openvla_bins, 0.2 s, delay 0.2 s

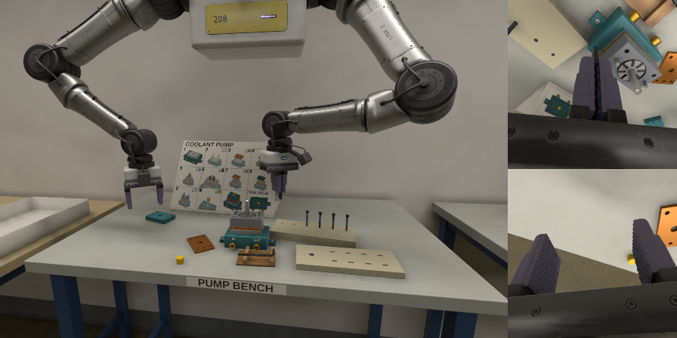R -319 94 780, 1 98 20, 89 -10 45, 72. L 69 51 744, 0 98 20, -92 8 -38, 3. Base. Camera 1240, -1 -98 -21

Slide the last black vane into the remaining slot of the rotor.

128 128 128 128 128 128 195 105 138 144 129 157 134 0 128 128 128
